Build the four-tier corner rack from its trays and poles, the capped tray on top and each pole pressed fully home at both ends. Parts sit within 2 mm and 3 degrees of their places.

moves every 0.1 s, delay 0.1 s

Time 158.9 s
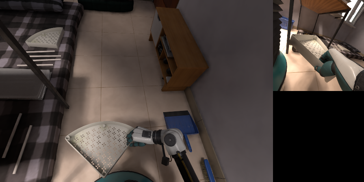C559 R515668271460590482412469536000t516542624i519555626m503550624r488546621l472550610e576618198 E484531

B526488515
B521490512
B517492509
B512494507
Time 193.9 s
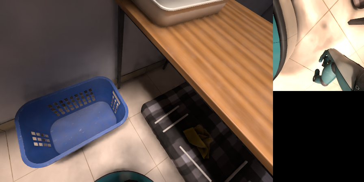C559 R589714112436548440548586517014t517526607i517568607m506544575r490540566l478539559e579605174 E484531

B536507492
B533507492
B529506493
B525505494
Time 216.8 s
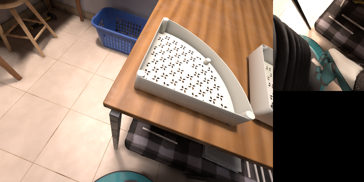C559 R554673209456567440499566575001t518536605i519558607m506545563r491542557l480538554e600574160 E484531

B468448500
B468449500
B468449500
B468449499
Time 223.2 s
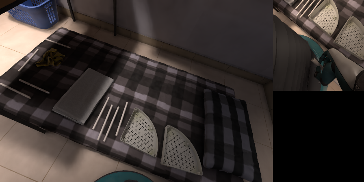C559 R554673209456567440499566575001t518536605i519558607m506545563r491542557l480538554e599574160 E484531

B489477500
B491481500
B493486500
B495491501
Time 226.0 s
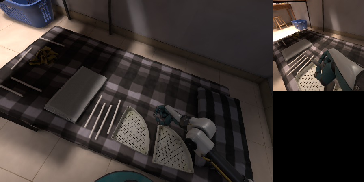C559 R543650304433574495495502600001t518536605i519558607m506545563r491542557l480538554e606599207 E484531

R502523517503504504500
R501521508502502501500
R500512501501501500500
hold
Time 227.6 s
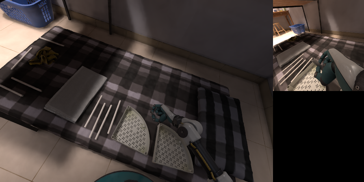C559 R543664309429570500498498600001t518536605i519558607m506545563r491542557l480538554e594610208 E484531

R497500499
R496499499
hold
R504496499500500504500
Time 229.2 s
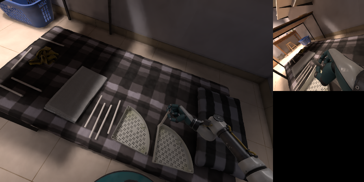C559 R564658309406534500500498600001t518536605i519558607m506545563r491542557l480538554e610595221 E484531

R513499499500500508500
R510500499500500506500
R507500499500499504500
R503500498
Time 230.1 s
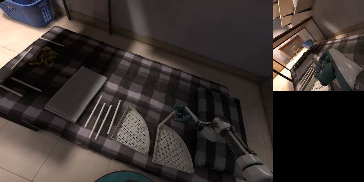C559 R569658309403526500500498600001t518536605i519558607m506545563r491542557l480538554e608597225 E484531

R500508498
R499510498500500500500
R498511498
R499512497
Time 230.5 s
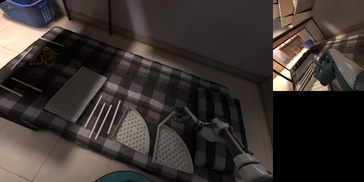C559 R570660310403525501500497600000t519536605i519558607m506545563r491542557l480538554e606599226 E484531

R499513497
R499512497
R498509497
hold
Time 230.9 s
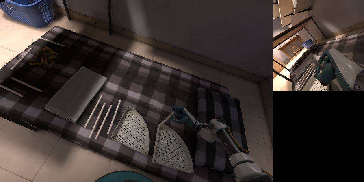C559 R570663310403525501500497600000t519536605i519558607m506545563r491542557l480538554e604601228 E484531

R499502498
R499500498
hold
hold
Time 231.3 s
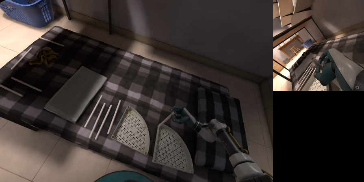C559 R570663309403525501500497600000t519536605i519558607m506545563r491542557l480538554e604601227 E484531

R498500497
R498500496
hold
hold
hold
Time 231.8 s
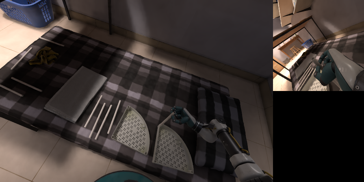C559 R570663309403525501500497600001t519536605i518558607m506545563r491542557l479538554e604601226 E484531

Rt500508496i501491495l499500500
Rt501500500i500499500l500500501
Rt500498500i500502500l501500500
Rt500496501i500504500l501500500
Rt498489500i499510499m500499503r500499502l500500501
Rt498490500i499512500m500500506l500500502
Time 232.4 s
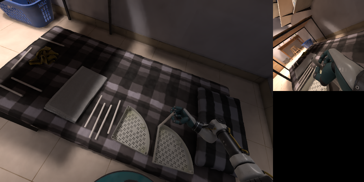C559 R570663308403525501500497600009t519530606i518564607m506544564r491541557l479538554e604601226 E484531

Rt498493500i499508500m500500506r500499506l500501504
Rt499498501i499502500m500500506r500499504
Rm500499505l500501503
Rr499500502
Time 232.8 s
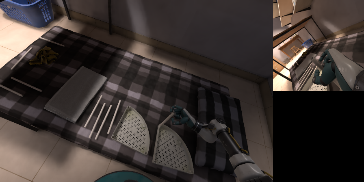C559 R569663308403525500500497600019t517523606i517571607m506544572r491540562l479539558e604601226 E484531

Rm500500502
Rr500500502
Rr500500502
Rr500500502
R504498499
R512498499
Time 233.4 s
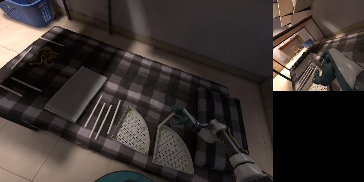C559 R570664308403525500500498600019t517523606i517571607m506544574r490540566l479539559e604601226 E484531

R520495500
R525491500
R525483500
R522475499
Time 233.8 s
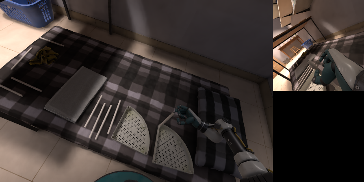C559 R579661308403525500500498600019t517523606i517571607m506544574r490540566l479539559e606597229 E484531

R517471499
R513474499
R508483499
R504491499
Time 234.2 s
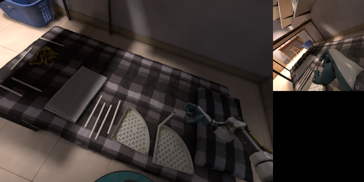C559 R585651308403526500500497600019t517523606i517571607m506544574r490540566l479539559e613590227 E484531

hold
R499498499
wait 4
R500498498
hold
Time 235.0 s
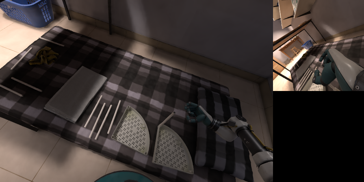C559 R585651308403525500500498600019t517523606i517571607m506544574r490540566l479539559e613589227 E484531

hold
hold
E492502
E469507
E442512
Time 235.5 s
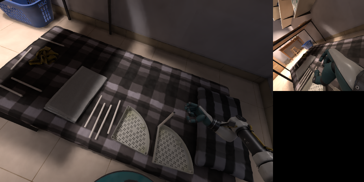C559 R584651309403525499498498600019t517523606i517571607m506544574r490540566l479539559e613589229 E483531

E425515
E430514
E453509
hold
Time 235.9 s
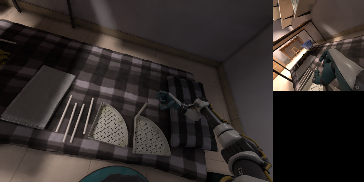C557 R560652329407525475473498596019t517523606i517571607m506544574r490540566l479539559e608590258 E467534

hold
hold
hold
hold
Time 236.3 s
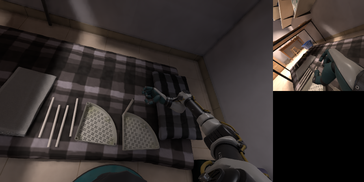C556 R555652332408525470469498595019t517523606i517571607m506544574r490540566l479539559e607590264 E464535

hold
R504502491501497497500
R509508482502494495500t500504499i500496499m500500499r500500499
R514514472502491492500t500503500i500497500m500500501r500500501
R517518464502489490500t500505499i500496499m500500499r500500499l500500499
R520519457503486489500t500499501i500501501m500500501r500500501l500500501
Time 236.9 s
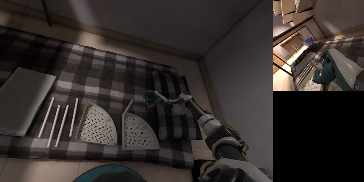C556 R559657324414534463460499592014t517526606i517568607m506544574r490540566l479539559e609589262 E464535

R521519454502485490500t500502499i500497499m500500499r500500499l500500499
R521518453501485491500t500497501i500501501m500500501r500500501l500500501
R521517451501485492500t500499501
R521515450501484494500t500499501
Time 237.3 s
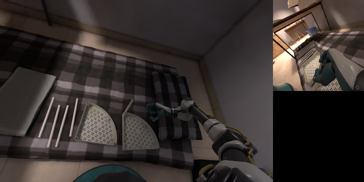C556 R568666304428546447442503581014t517526606i517567607m506543574r490540566l478539559e612586257 E464535

R520514450500485495500
R520513450499485496500
R520511449499486496500
R519509449499486497500
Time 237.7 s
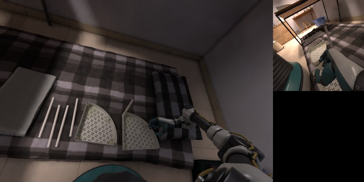C556 R577673283444550433426508567015t517526607i517568608m506544574r490540566l478539560e614586252 E464535

R519509447499487498500
R519508447499487499500
R520508447499488500500
R519507448499489500500
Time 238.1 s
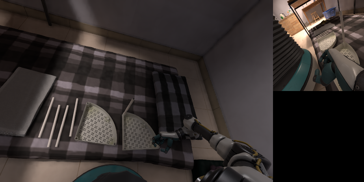C556 R586678261459550424416511553015t517526607i517568608m506544574r490540566l478539560e616586245 E464535

R519507446499490500500
R518506446500491500500
R518507446500492500500
R518508446500493500500
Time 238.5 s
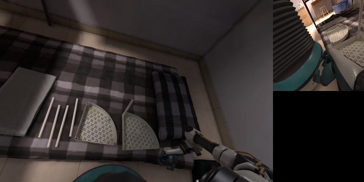C556 R594681239469549419409511541015t517526607i517568608m506544574r490540566l478539560e617586237 E464535

R517509446501494500500
R516510446502495499500
R516511445503496498500
R516513446504497497500
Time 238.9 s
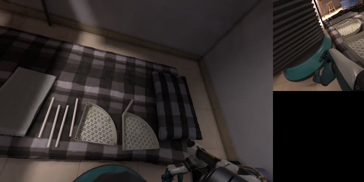C556 R601686216476551417406511534015t517526607i517568608m506544574r490540566l478539560e616588226 E464535

R516514447504497496500
R516515447505498494500
R516516446505498493500
R516516447506498491500
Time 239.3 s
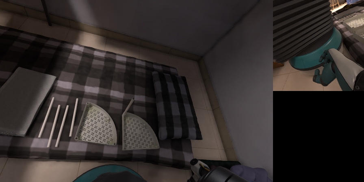C556 R608692194482557420406515531015t517526607i517568608m506544574r490540566l478539560e613590216 E464535

R516517448506498490500
R518516448506497489500
R518515449505496488500
R517512451504496487500
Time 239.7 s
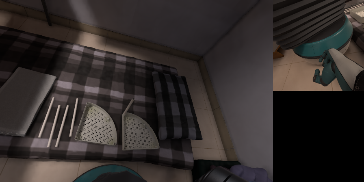C556 R615700172493565424408526530015t517526607i517568608m506544574r490540566l478539560e607594207 E464535

R516510455504496487500
R513507463503496489500
R510503474501496492500
R505501487
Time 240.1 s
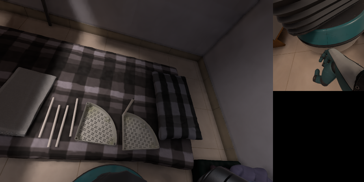C556 R621705155508568427412540527015t517526607i517568608m506544574r490540566l478539560e603596202 E464535

R502499495
hold
hold
hold
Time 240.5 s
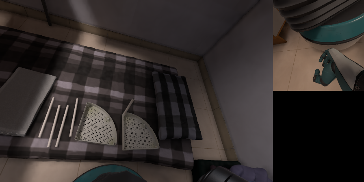C556 R622705153511567427413541525015t517526607i517568608m506544574r490540566l478539560e602597202 E464535

hold
R500499501
hold
R499499501
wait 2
